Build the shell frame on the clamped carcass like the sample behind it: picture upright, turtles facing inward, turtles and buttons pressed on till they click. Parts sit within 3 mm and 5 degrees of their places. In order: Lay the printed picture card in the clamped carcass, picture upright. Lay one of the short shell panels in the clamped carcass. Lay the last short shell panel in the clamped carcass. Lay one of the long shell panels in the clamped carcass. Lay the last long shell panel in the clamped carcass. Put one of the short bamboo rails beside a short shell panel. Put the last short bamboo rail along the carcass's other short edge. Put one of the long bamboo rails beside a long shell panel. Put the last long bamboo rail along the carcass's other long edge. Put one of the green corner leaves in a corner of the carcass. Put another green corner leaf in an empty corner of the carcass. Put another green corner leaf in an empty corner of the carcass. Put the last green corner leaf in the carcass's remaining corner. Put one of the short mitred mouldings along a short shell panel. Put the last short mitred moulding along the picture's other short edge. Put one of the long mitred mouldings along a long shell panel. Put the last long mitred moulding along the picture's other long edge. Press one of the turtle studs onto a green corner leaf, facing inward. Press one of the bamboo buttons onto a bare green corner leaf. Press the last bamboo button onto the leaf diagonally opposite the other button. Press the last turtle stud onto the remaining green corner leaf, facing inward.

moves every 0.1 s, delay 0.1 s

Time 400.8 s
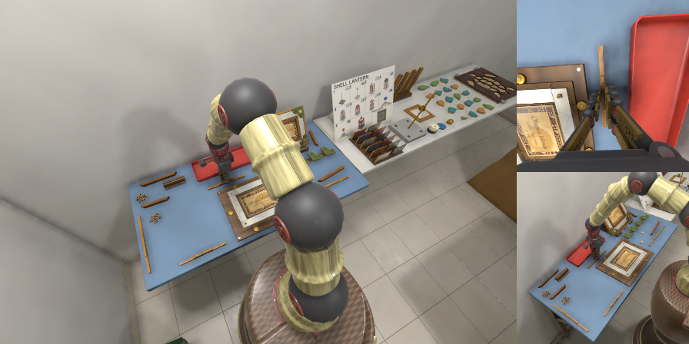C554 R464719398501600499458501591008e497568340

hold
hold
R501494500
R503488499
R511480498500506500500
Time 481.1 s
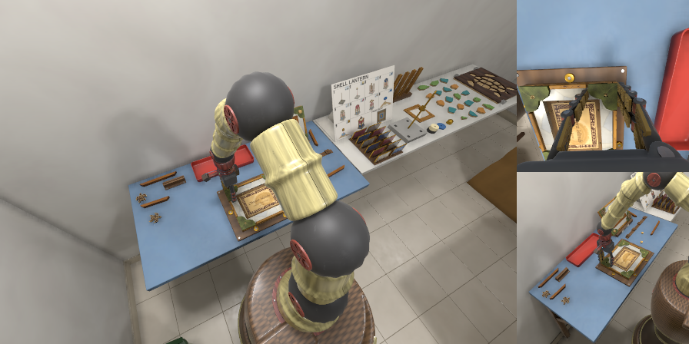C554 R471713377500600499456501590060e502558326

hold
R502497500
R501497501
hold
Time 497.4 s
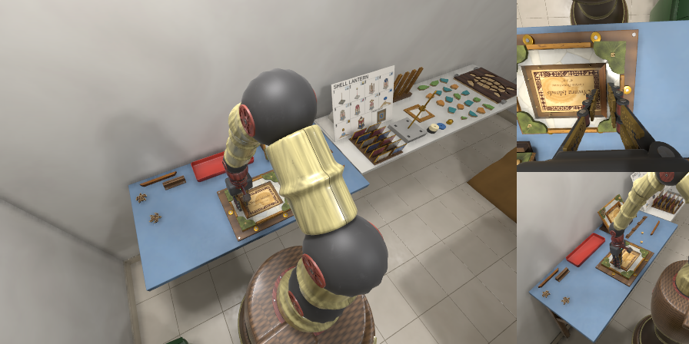C554 R485711364503600496410501456021e509552319

R528466526501503500500
R539463535500504500500
R547466540500504500500
R552470540501504500500
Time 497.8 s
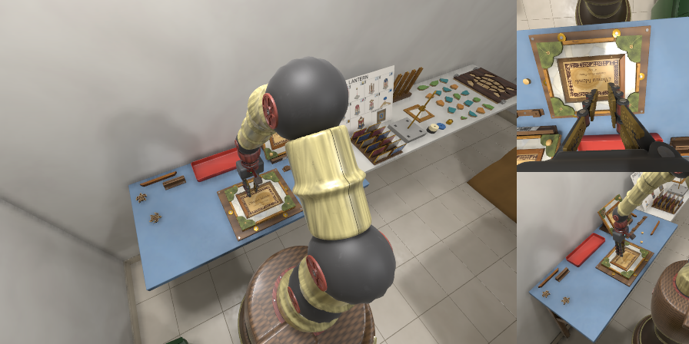C554 R497697376502600496409500459023e517547316

R554474539501505500500
R555476537501505500500
R555481536501504499500
R555484536501504499500
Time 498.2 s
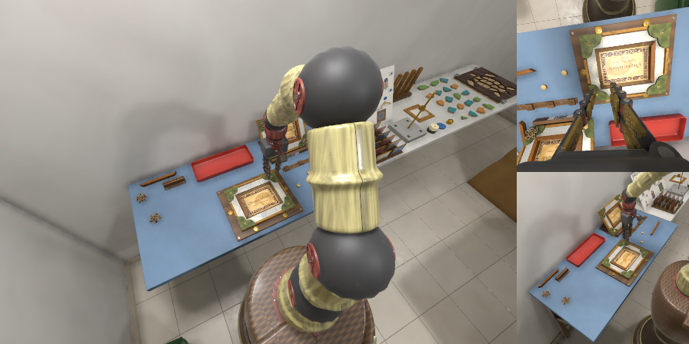C554 R519687391500600497406499465030e527545318

R554488537501504499500
R554491537501505499500
R553497538501505499500
R552500540501504499500
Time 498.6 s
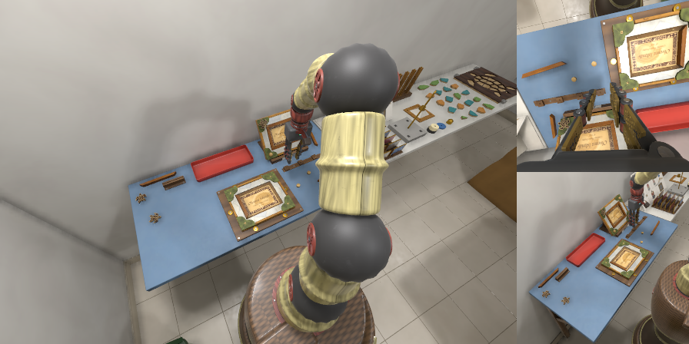C554 R541683407500600498404499471030e535547325

R550505542501504499500
R547509544501504499500
R543514547501504499500
R539517551501503499500
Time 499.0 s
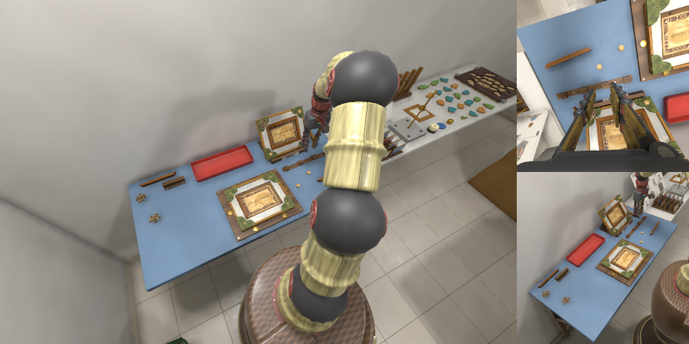C554 R561686424500600498403499477030e544556338

R533520555501502499500
R527523558
R518525558
R511526556
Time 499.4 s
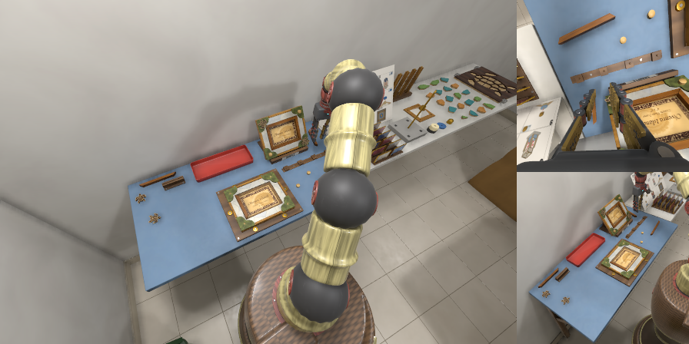C554 R574695447500600497402499479030e552573356

R505527551
R500528544
R498525530
R497520516
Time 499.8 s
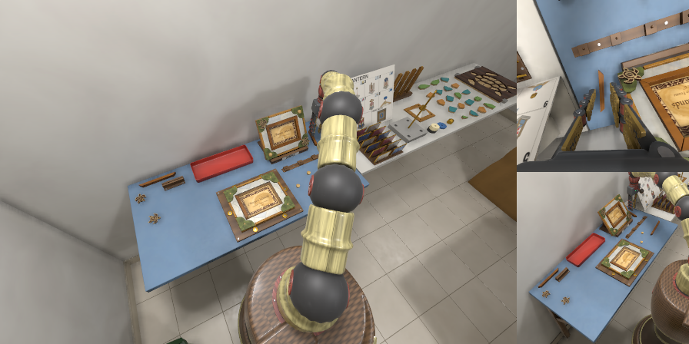C554 R576706467500600497402499479030e555597370

R498513506
R498508500
R499504499
hold
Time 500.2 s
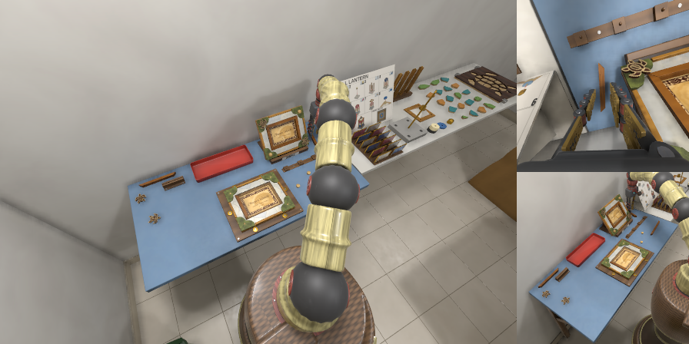C554 R576712470500600498402500479030e555606374

hold
hold
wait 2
R499497497
R498497496
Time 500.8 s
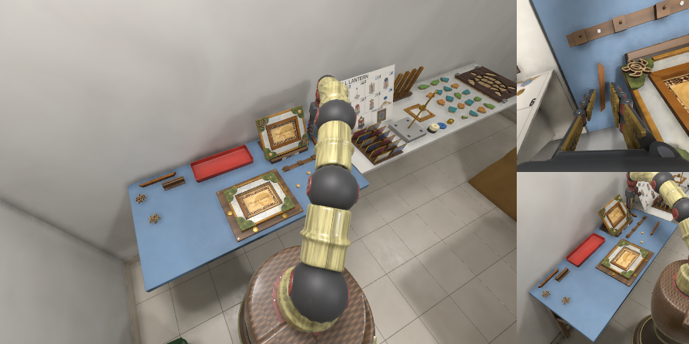C554 R576713470500600498402500479030e555606374

hold
hold
hold
R501502499
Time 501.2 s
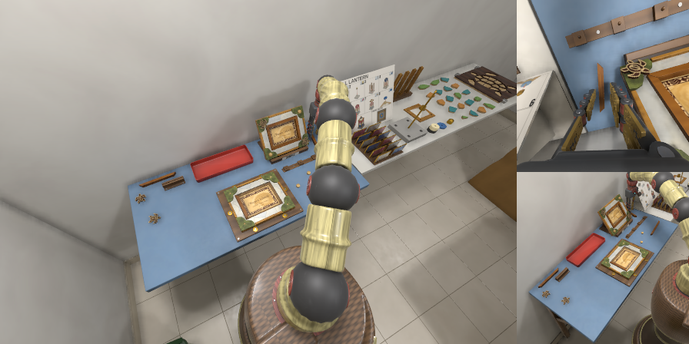C554 R576712470500600499402500479030e555605374

R502506500500501500500
R501511500
R500512500
R499510498
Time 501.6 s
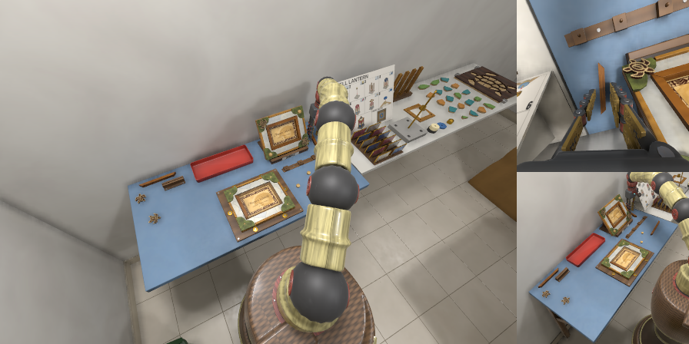C554 R576715471500600498402500480030e555608375

R499505498
R500501498
hold
R500498498
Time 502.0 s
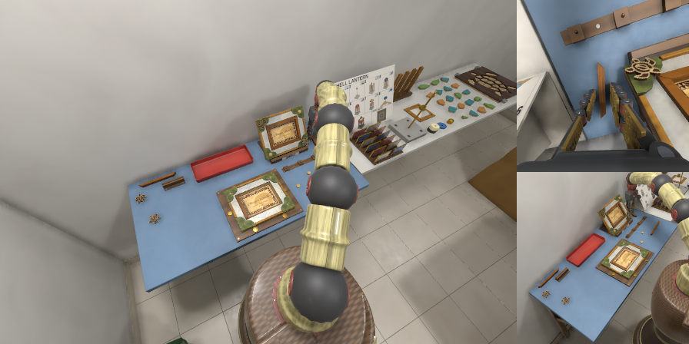C554 R576719470500600498402500480030e555610375

R499498498500500500470
hold
hold
hold
hold
